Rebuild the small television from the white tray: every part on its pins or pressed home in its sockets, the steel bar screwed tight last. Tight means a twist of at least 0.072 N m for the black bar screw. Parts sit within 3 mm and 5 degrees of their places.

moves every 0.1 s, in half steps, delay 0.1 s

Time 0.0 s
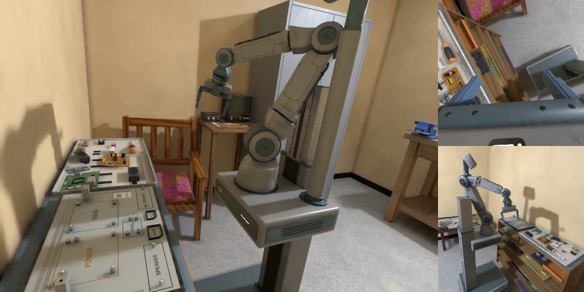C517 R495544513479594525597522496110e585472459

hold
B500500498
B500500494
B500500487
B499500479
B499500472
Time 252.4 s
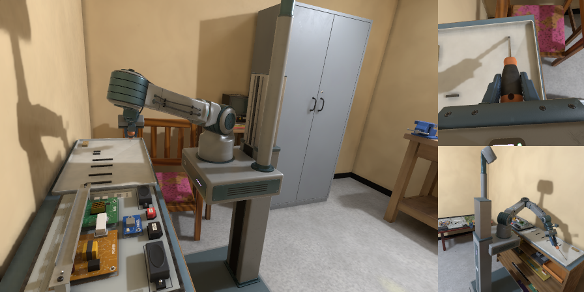C517 R400589540478579557593500536032e438521425

R506544482
R506546484
R506544486
R504536490
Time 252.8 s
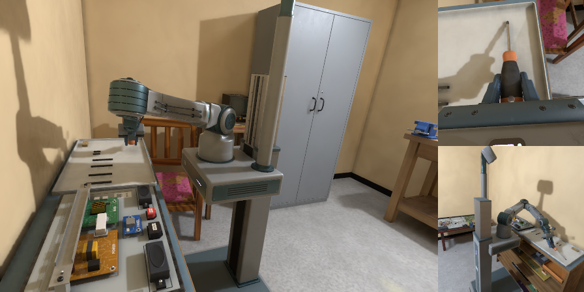C517 R401598536479579557593500536032e439527422

R502526494
R502514498
hold
hold
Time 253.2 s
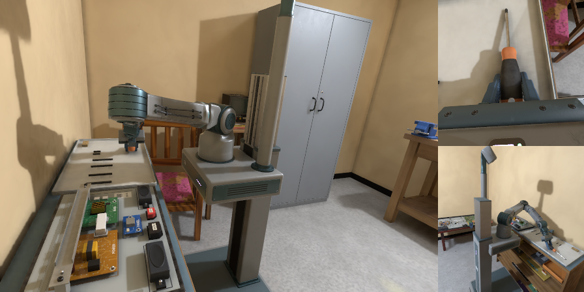C517 R402603535478579557593500536032e439529422

R500500500
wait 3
R500500500500500500510
R500500500500500500505
hold
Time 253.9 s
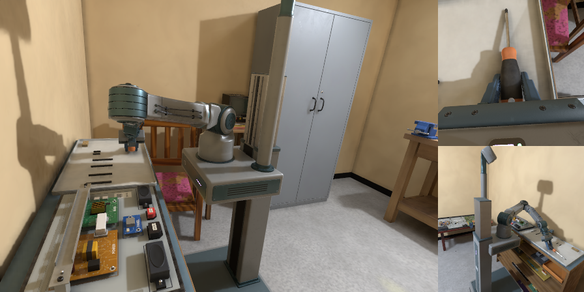C517 R402603535478579557593500536042e439529422

hold
R500500500500500500506
R500488500
R500472500500500500510
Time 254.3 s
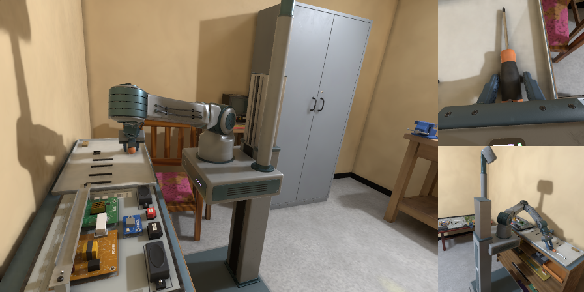C517 R402602535478579557593500536043e439528421

R502454500
R506444498500500500505e518464494
R512438496e524464489
R520436491500500500505e530462487
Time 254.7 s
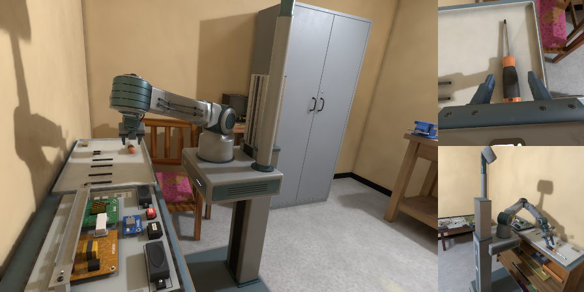C517 R403592535478579557593500536058e441522421

R530432487e538458485
R538426485500500500505e547458477
R542424485
R540430485
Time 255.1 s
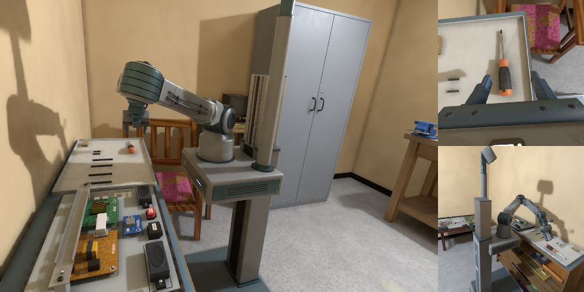C517 R411575532478579557593500536068e452511417

R530442487
R522458491
R512476496
R504492498500502500503
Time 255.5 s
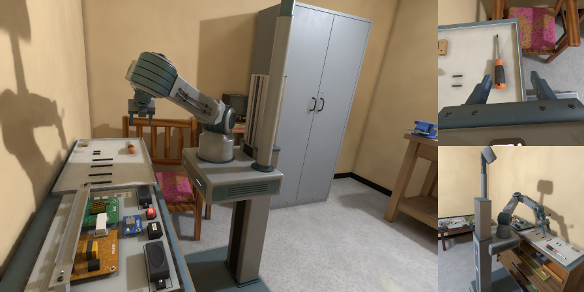C517 R415566530478579557593500536068e458508415

R500498500
hold
hold
hold
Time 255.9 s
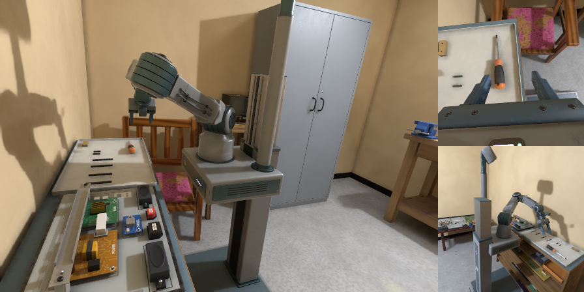C517 R416565529478579557594500535071e458508414

hold
hold
hold
hold
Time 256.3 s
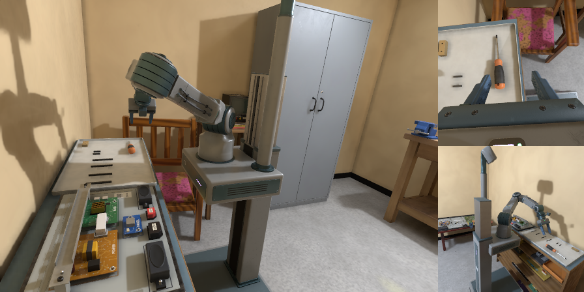C517 R416565529478579557594500535071e458508414

hold
hold
hold
hold
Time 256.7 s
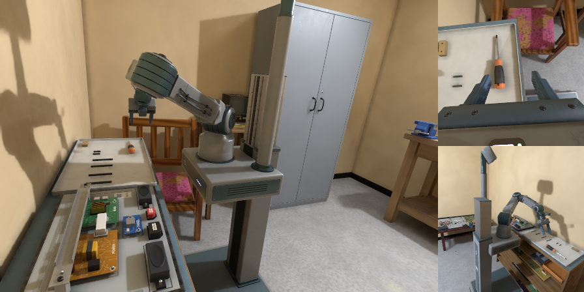C517 R416565529478579557594500535071e458508414

done
